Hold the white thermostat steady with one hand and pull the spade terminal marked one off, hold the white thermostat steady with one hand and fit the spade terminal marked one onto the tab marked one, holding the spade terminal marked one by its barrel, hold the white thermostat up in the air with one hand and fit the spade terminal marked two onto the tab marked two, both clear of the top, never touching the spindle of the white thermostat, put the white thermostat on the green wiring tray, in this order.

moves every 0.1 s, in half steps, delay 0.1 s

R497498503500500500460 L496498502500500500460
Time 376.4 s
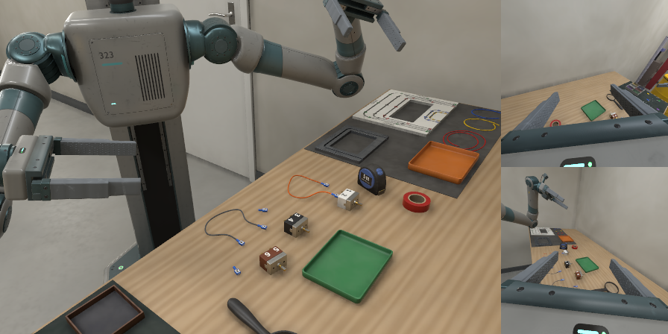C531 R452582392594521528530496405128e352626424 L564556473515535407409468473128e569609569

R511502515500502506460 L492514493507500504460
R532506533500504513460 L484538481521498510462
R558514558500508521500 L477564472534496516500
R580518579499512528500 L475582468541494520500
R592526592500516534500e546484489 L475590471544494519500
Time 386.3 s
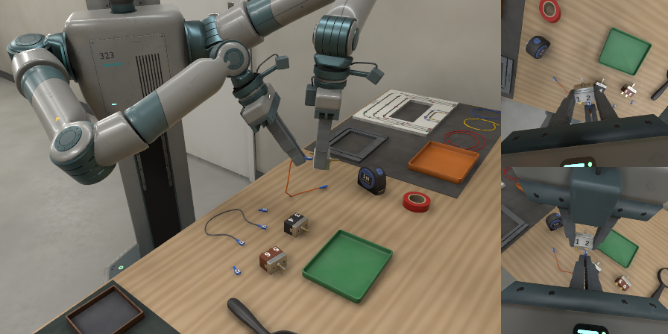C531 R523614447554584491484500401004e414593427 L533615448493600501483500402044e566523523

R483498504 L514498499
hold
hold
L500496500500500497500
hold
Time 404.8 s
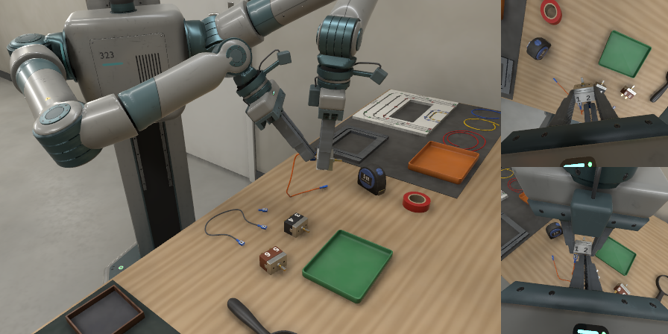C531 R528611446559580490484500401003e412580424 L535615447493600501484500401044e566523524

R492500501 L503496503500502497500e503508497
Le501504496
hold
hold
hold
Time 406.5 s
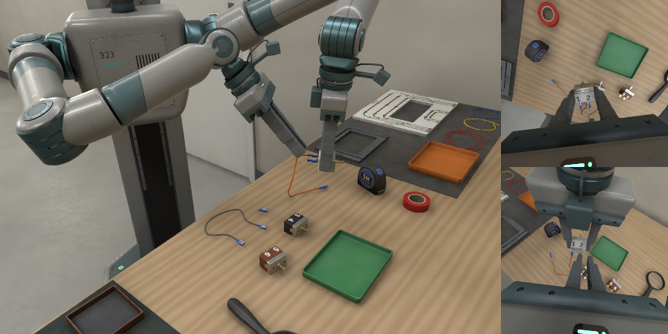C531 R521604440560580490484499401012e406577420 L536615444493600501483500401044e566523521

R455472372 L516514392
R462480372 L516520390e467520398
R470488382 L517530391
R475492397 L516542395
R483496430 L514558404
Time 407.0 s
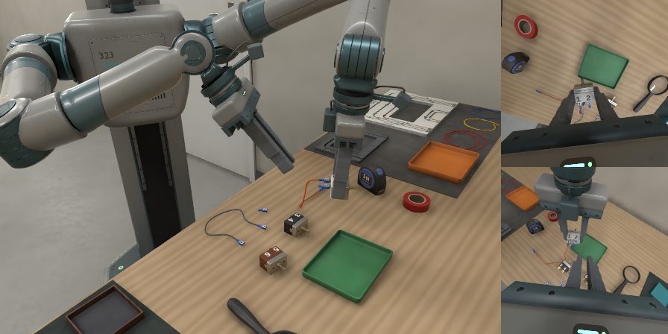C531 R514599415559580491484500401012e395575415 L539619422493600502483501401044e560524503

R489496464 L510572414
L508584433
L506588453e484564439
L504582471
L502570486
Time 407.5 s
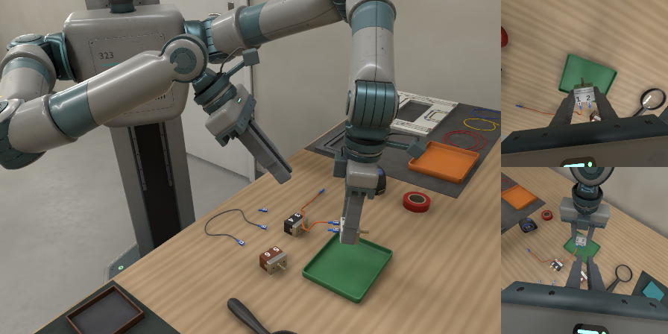C531 R512599408559580490484500401012e392574414 L542634407493600502483501401044e554533486

L500546494
hold
hold
hold
hold
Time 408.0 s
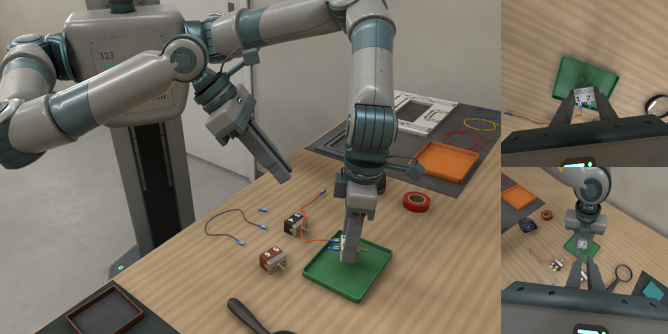C531 R512599408559580490484500401012e392574414 L542642406493600501483500401044e554539483

hold
hold
hold
L499512502
L502526501e489510480
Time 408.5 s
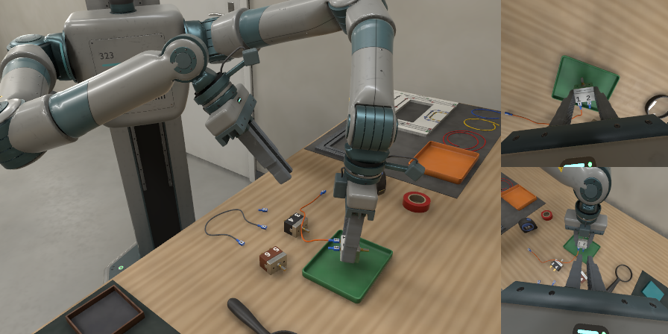C531 R512599408559580490484500401012e392575414 L542642406493600501483500401044e554539483

L502534501e484508476
L500530500e483504477
L499522502e486504480
L499516502e487504484
Le492506488
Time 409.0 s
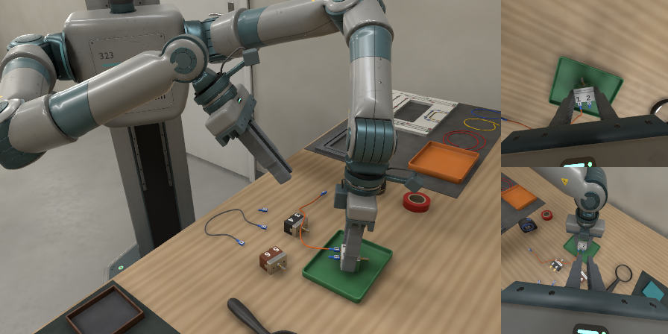C531 R512599408559580490484500401012e392574414 L543648406493600501483500401044e552539480

hold
hold
hold
hold
L497500503500500500516
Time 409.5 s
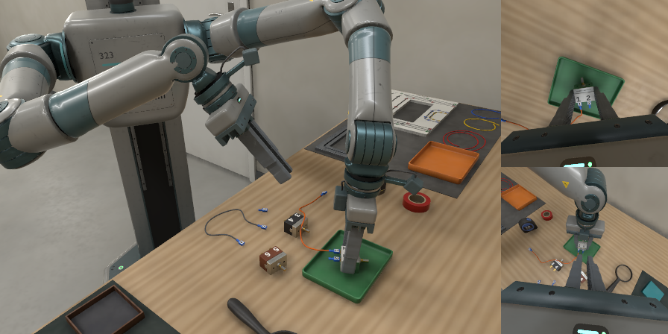C531 R512599408559580490484500401012e392574414 L543649406494600501483500401044e551539479

hold
hold
hold
L499486502
L497468503
L495442506
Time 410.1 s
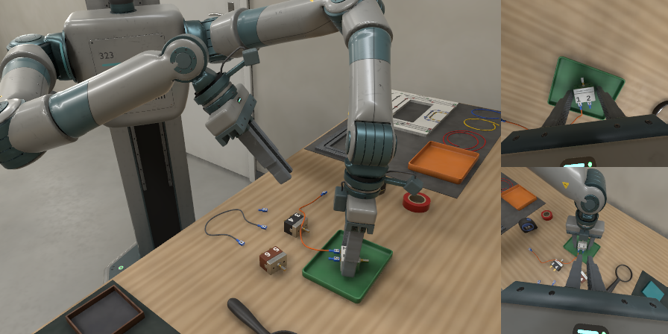C531 R512599408559580490484500401012e392574414 L543649406493600501483500401060e551539479

L490416515
L482398530
L475394547
L468406559
L464426567
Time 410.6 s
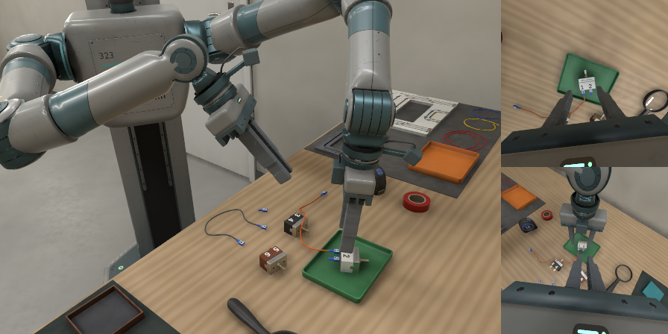C531 R512599408559580490484500401012e392574414 L541634409494600501483500401060e551529485

L468450559e512466544
Le509486526
L489488519
hold
hold
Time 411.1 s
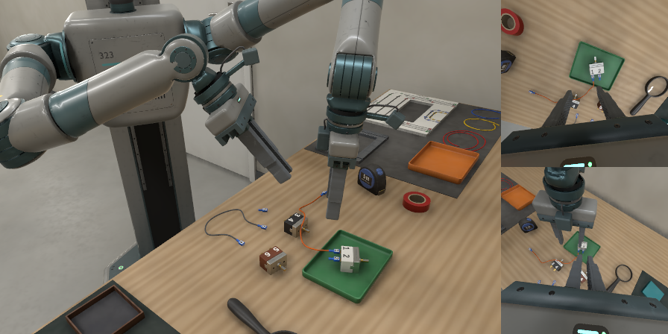C531 R512599408559580490484500401012e392575414 L536625419494600501483500401060e553521495

hold
hold
hold
hold
hold
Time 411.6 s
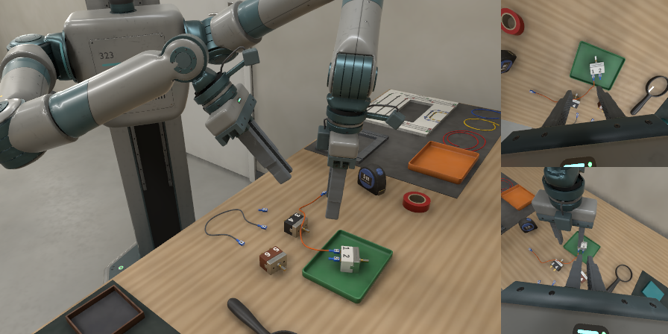C531 R512599408559580490484500401012e392574414 L536624419493600501483500401060e553521495

hold
hold
hold
hold
hold
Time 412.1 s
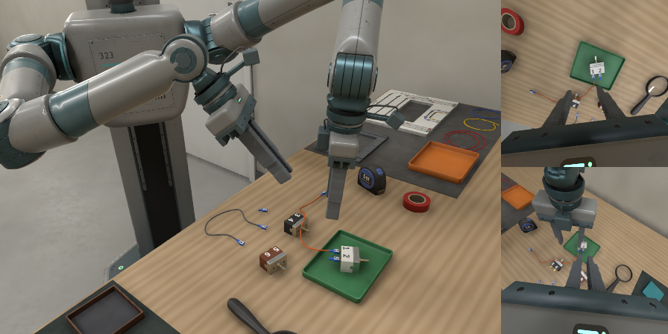C531 R512599408559580490484500401012e392574414 L536625419493600501483500401060e553521495

done
